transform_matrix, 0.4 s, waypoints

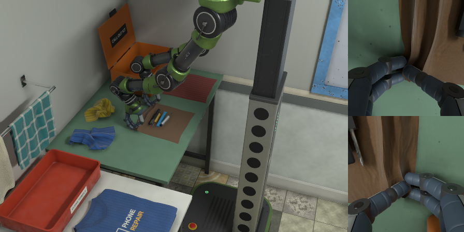R 490 -131 16, 2 0 -100, 100 0 2, 0, tips 0 -4 141, 12 7 144, -12 7 144. L 495 77 15, 2 0 -100, -100 0 -2, 0, tips 0 5 141, 12 -8 145, -12 -8 144. Base. Camera -278 1647 1401, 27 -75 -60, -94 -34 1
right matrix: -0.002 1.000 0.019 0.490 1.000 0.002 0.002 -0.131 0.002 0.019 -1.000 0.016; gripper: 0.000; thumb: 0.000 -0.004 0.141; index: 0.012 0.007 0.144; middle: -0.012 0.007 0.144
left matrix: 0.000 -1.000 0.021 0.495 -1.000 0.000 0.000 0.077 0.000 -0.021 -1.000 0.015; gripper: 0.000; thumb: 0.000 0.005 0.141; index: 0.012 -0.008 0.145; middle: -0.012 -0.008 0.144
base: 0.000 0.000 0.000

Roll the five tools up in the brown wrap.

right matrix: -0.002 0.998 0.070 0.486 1.000 0.002 0.002 -0.132 0.002 0.070 -0.998 0.027; thumb: 0.000 0.011 0.132; index: 0.012 -0.007 0.138; middle: -0.012 -0.007 0.138
left matrix: 0.000 -0.997 0.073 0.491 -1.000 0.000 0.000 0.077 0.000 -0.073 -0.997 0.027; thumb: 0.000 -0.010 0.133; index: 0.012 0.007 0.138; middle: -0.012 0.006 0.138
